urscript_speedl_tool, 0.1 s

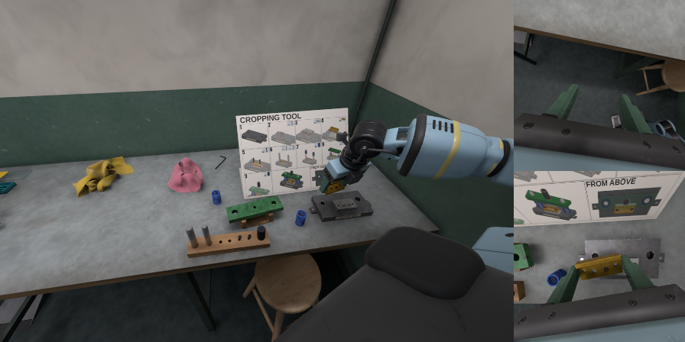R 245 432 458, -7 96 26, 94 -3 34, 70. L -469 400 44, -5 89 46, 99 0 10, 68. Base. Head -32 39. Camera 546, 0 63 78, 100 0 0

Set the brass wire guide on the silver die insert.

speedl(in_tool([0.000, 0.000, 0.000, 0.00, 0.00, 0.00]), a=5) # right
rq_move(117) # right
speedl(in_tool([0.000, 0.000, 0.000, 0.00, 0.00, 0.00]), a=5) # left
rq_move(98) # left
set_base([0.069, 0.118, -0.43])
set_head([0.00, 0.00])
